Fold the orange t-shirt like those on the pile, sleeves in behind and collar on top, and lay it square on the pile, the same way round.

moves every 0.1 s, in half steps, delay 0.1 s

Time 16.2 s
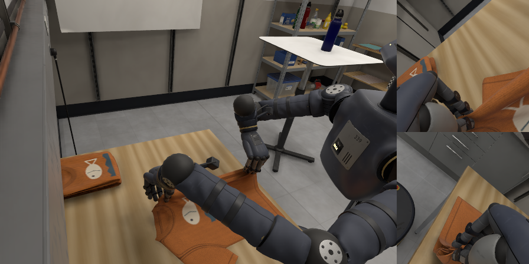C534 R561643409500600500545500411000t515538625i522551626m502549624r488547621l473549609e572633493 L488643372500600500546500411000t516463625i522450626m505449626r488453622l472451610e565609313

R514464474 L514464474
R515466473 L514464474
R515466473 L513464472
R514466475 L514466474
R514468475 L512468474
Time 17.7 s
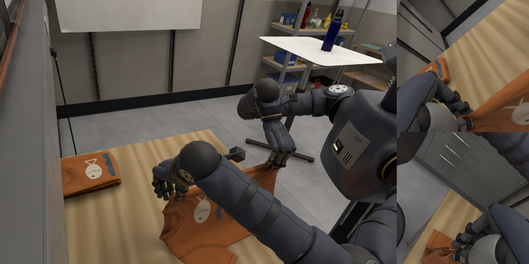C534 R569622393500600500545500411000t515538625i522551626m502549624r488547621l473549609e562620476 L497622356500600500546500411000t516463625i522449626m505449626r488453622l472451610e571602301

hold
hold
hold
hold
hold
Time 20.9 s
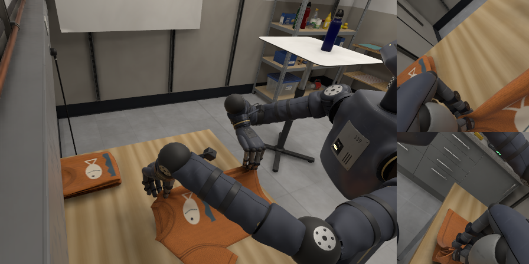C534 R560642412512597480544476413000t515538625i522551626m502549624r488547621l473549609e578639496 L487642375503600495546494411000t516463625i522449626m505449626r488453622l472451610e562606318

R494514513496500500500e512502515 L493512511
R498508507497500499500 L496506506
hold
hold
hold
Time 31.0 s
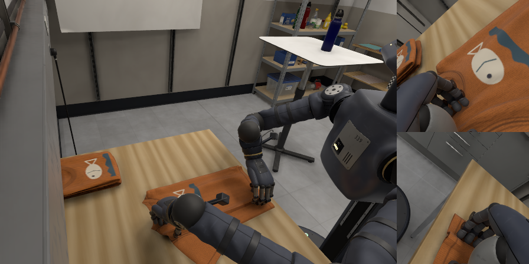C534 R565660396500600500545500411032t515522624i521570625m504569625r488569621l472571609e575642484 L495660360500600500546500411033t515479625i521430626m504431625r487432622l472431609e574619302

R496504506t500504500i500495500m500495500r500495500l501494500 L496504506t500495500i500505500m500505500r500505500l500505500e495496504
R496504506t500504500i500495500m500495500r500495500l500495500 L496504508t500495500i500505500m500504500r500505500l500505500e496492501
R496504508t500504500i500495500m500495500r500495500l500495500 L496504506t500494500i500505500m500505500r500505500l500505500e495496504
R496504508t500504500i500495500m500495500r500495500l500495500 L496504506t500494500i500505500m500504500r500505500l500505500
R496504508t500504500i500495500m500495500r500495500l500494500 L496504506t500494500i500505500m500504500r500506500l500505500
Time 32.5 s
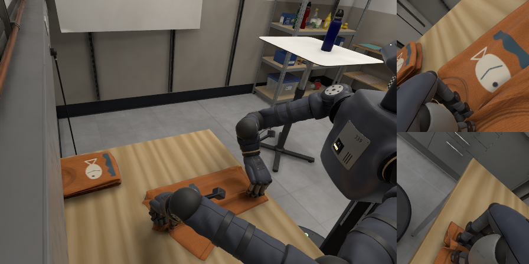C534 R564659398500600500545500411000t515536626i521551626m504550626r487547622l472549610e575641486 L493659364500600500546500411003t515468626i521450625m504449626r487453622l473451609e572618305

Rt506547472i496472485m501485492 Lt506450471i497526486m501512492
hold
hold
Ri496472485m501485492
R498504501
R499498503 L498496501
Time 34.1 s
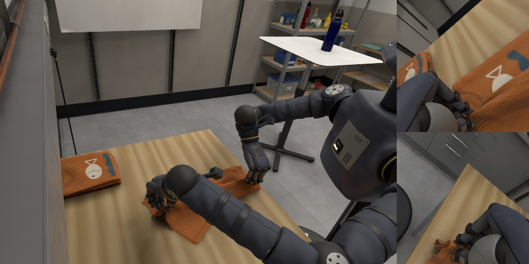C534 R561649404500600500545500411000t515537625i522550626m504549627r487547622l472549610e573636489 L490647369500600500546500411000t516464625i522449626m503449626r487453622l473451609e568612310

R494486513 L492484512
R496492508 L496490508
hold
R500500500
hold
hold
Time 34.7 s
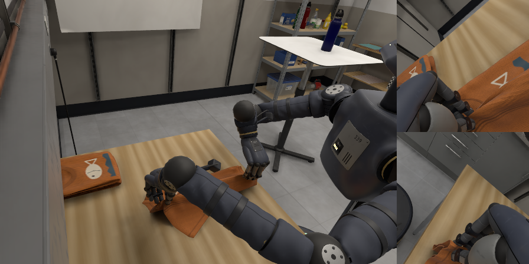C534 R560647406500600500545500411000t515537625i522550626m504549627r487547622l472549610e573635490 L489644371500600500546500411000t516464625i522449626m503449626r487453622l473451609e566611312

R498494505 L498494505
R496488508 L495486510
R494484513 L492480514
R493484515 L493478515
R491482516 L492476518
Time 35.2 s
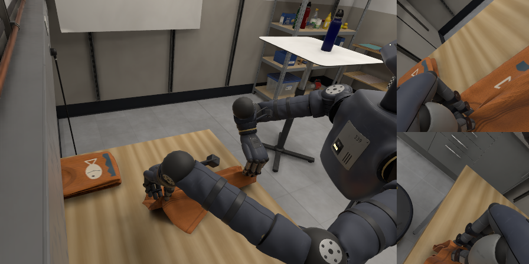C534 R559644408500600500545500411000t515537625i522550626m504549627r487547622l472549610e572634491 L488641374500600500546500411000t516464625i522449626m503449626r487453622l473451609e565609314

R491480516 L490474519
R492478518 L489474521
R491478521 L489474523
R489478521 L488472526
R489478521 L488472524
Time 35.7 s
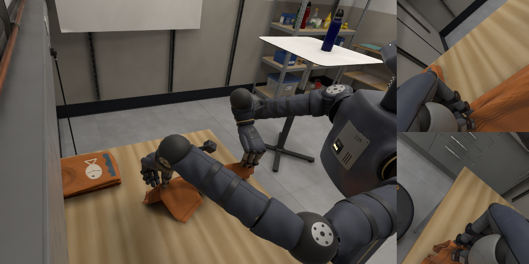C534 R557639413500600500545500411000t515537625i522550626m504549627r487547622l472549610e572631493 L485635379500600500546500411000t516464625i522449626m503449626r487453622l473451609e562605320

R489478521 L488474524
R489480523 L488474524
R491482522 L488478526
R491482521 L488478524
R490482519 L489480521
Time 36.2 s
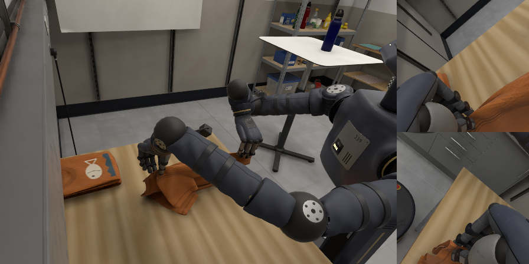C534 R554633418500600500545500411000t515537625i522550626m504549627r487547622l472549610e571627496 L482628386500600500546500411000t516464625i522449626m503449626r487453622l473451609e558600328

R492486518 L488482519
R493488515 L490484519
R492490514 L493488515
L496492508
hold
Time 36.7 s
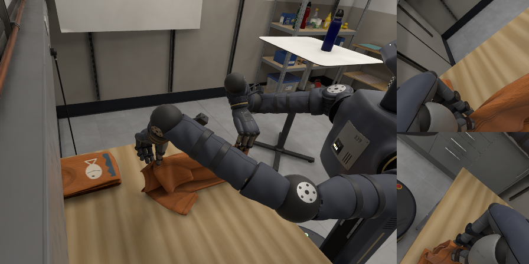C534 R552630423500600500545500411000t515537625i522550626m504549627r487547622l472549610e571625498 L479624391500600500546500411000t516464625i522449626m503449626r487453622l473451609e557596336

L500500500
hold
hold
hold
hold
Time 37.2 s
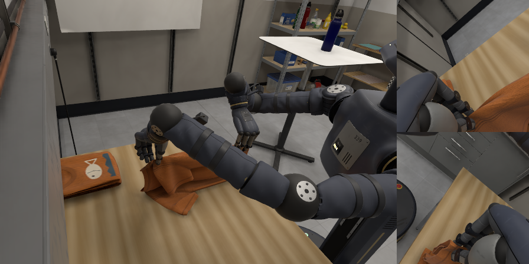C534 R552630423500600500545500411000t515537625i522550626m504549627r487547622l472549610e571625498 L479624391500600500546500411000t516464625i522449626m503449626r487453622l473451609e557596336

hold
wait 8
R499496503 L499494503
R498494505 L496490506
R498494507 L496488508
R498496507 L496490508
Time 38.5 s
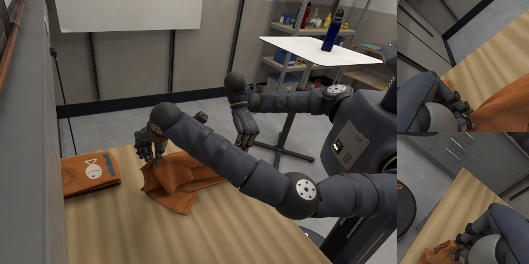C534 R551629423500600500545500411000t515537625i522550626m504549627r487547622l472549610e571624498 L479623391500600500546500411000t516464625i522449626m503449626r487453622l473451609e557595337

R498494505 L496490508
R498494505 L496490508
hold
hold
L500500500
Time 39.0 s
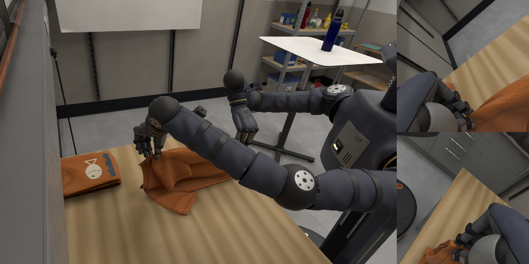C534 R551628425500600500545500411000t515537625i522550626m504549627r487547622l472549610e571624499 L478621393500600500546500411000t516464625i522449626m503449626r487453622l473451609e556593340

hold
hold
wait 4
R501504497503500501500 L501506497513500506500e505522462
R502510495505500502500 L502516495525500514500
R504514492508500504500 L504522488530500517500
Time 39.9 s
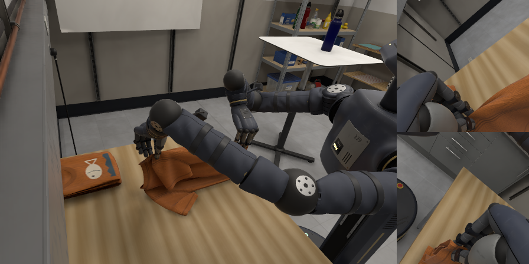C534 R551629425500600501545501411000t515537625i522551626m504549627r487547622l472549610e571624499 L478622393497600506546506411000t516464625i522449626m503449626r487453622l473451609e556594338

R505516490508500505500 L506524487530500517500
R507518489507500506500 L508524488525500514500
R508518488506500504500 L510524486521500511500
R509516484508500504500 L510524481519500510500
R510516481508500504500 L511526477514500508500m502515492
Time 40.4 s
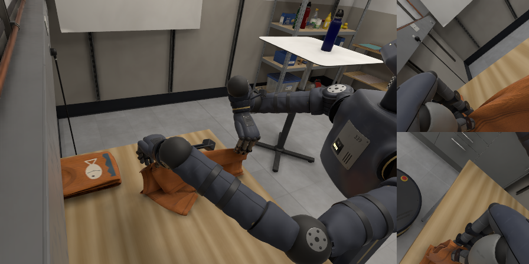C534 R552633422496600508545509411000t516537625i522551626m504549627r487547622l472549610e571624497 L479628391484595528543532416000t516464625i522448626m503449626r487453622l473451609e562610322

R512516481506500504500 L511526477
R512518481506500504500 L511526479503502501500e516516475
R510520481506500504500 L512526481
R510520481506500504500 L512526476
R510518481506500504500 L512524476
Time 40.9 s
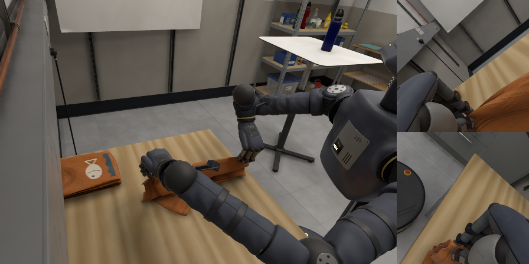C534 R555638417492599514545516412000t516537625i522551626m504549627r487547622l472549610e569625493 L482635385481593533542538417000t516464625i522448626m503449626r487453622l473451609e567617314

R512518481505500502500 L513524478
R510518481505500502500 L513522478
R510516481505500502500 L511524479
R509516484505500502500 L511522477
R509514484503500503500 L511520479
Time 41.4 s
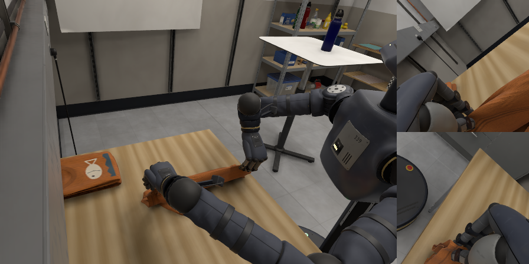C534 R557643412490598519544522413000t516537625i522551626m504549627r487547622l472549610e568627489 L485641379482593533542537417000t516464625i522448626m503449626r487453622l473451609e571622309

R510514486503500503500 L510516481
R510512486503500503500 L509516484
R507510489 L508514486
R505510490503500501500 L507512489
L504508492
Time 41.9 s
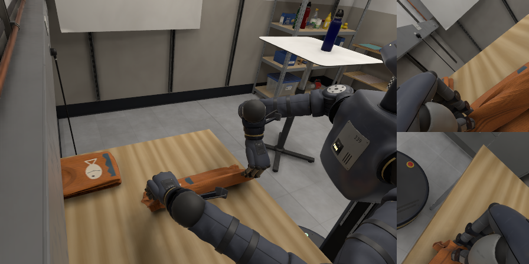C534 R559646408487597522544525414000t516537625i522551626m504549626r487547622l472549610e567628486 L488646374482593533542538417000t516464625i522448626m503449626r487453622l473451609e574624305

hold
hold
hold
hold
R503504497 L501504497
R505508492 L504508492
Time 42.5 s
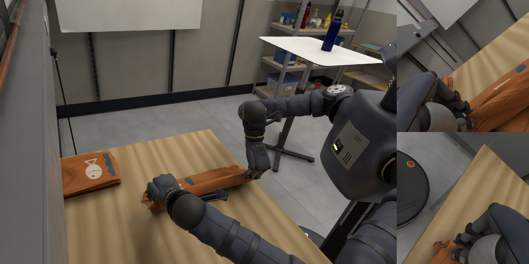C534 R559647408487597523544526414000t516537625i522551626m504548626r487547622l472549610e567628485 L488646374482593533542537417000t516464625i522448626m503449626r487453622l473451609e575625305

R507510489 L506512487
R508512488 L508512486
R510514488 L508514486
R510514486 L507516485
R509516484 L508516482
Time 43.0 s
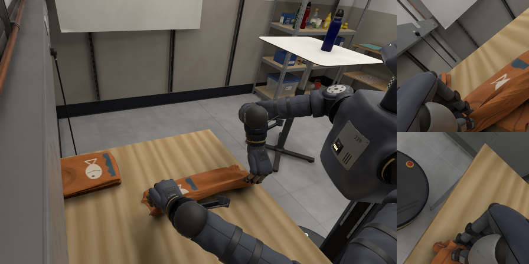C534 R561650405487597523544526414000t516537625i522551626m504548626r487547622l472549610e567629483 L489649371482593533542537417000t516464625i522448626m503449626r487453622l473451609e577626303

R509516484 L509516479
R510516486 L510516481
R510514486 L508514482
R510512486 L506514483
R508512486 L507512485
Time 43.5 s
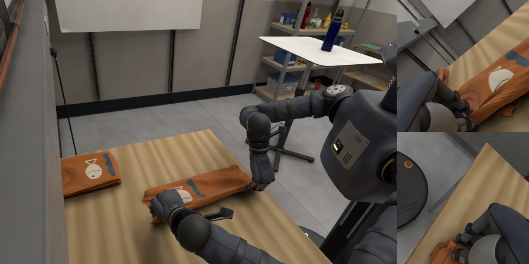C534 R563654401487597523544526414000t516537625i522551626m504548626r487547622l472549610e568632481 L492654366482593533542537417000t516464625i522448626m503449626r487453622l473451609e580628300

R507512489 L506510487
R505508492 L505508490
R505504496 L504504492
hold
hold
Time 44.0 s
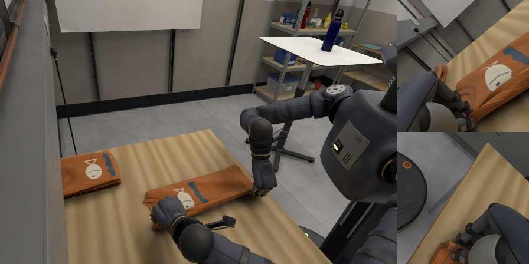C534 R564656398487597523544526414000t516537625i522551626m504548626r487547622l472549610e568633479 L493656363482593533542538417000t516464625i522448626m503449626r487453622l473451609e582630298

hold
R501498497497500499500t506547472 L501500497497500499500
R502498495495500498500t505539479i497479490m501492494r499505501l499504501 L502498495492498496500t504460479i497522489m501509494r499496501l498496501e498484494
R504500494492500496500t501513494i499501498m500512500r499518502l498515502 L504498492492498495500t501486494i499500498m501491499r499482502l497485502
R504500494492500496500t499484499i499523500m500528501r499527501l499527501 L504498492492500495500t499515500i499479500m501478500r499473500l499473501
R504500494494500496500t499474500i500526499m500528499r501525499l502527499 L504500492492500495500t499525500i500476499m501474500r501475499
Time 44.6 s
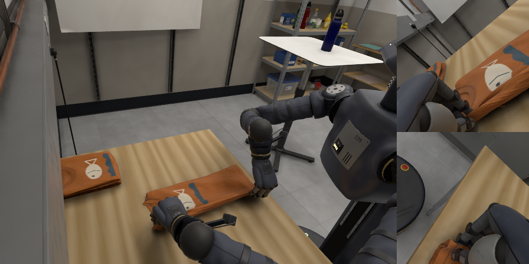C534 R565656397489597519544522413000t515539625i521553626m504551626r487553623l471555611e569634479 L494656361483594529543533416001t516462625i521446626m503446626r487447623l471445610e582627297

R504500492494500496500t500471500i499526498m500520498 L504498492492500496500t499529500i499476498m501480499
R504500492494500496500t500486500i500511499m500508498r501508499 L504498494492500496500t499514499i500488499m500491499r501492499l502491498
R504498494492500496500t500497500i500503500m500502500 L504498494492500495500t500503500i500497500
R502498495492500496500i500499501l500501499 L504498494492500495500l501496499
R502500495492500496500 L504500494492500495500m500501500
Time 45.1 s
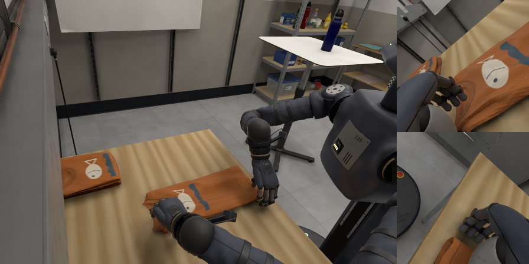C534 R566656395492599513545515412052t515513624i521581625m504580625r488580622l473581610e570636479 L495656359488597522544525414052t515487624i521419625m504420625r487420622l472419609e581625297

R502500495494500496500 L504498492492500496500t500499500
R504500494494500496500 L504498492492500495500
R504500492492500496500 L504500492492500495500
R504500494492500496500 L504500494492500495500
R502498495494500496500 L504498494492500496500
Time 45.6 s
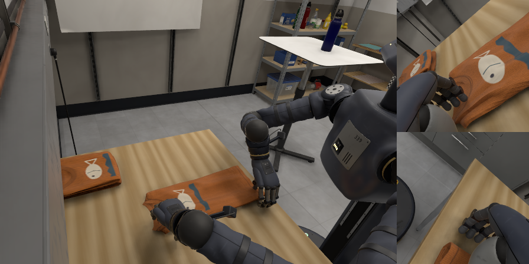C534 R567656393496600507546508411051t515514624i521580625m504580625r488580622l472582609e571638480 L496656357492599514545516412050t515486625i521421625m504421625r487420622l473418609e580622297

R504498494494500496500 L504498494492500496500
R504500492492500496500 L504500492492500495500
R504500494492500496500 L502500493492500495500
L501498497
hold
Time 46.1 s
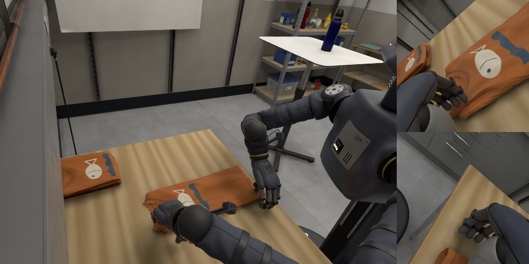C534 R568656391499600500546501411051t515514624i521580625m504580625r488580622l472582609e573640480 L497656355496600507546508412050t515486625i521421625m504421625r487420622l473418609e578620298

hold
hold
R500486500t500492500i500508500m500508500r500508500l500508500 L500486500t500508500i500492500m500491500r500492500l500492500
R500472500t500487500i500513500m500513500r500513500l500512499 L500470500t500514500i500487500m500486500r500487500l500490499
R500464500 L500462500t500512500
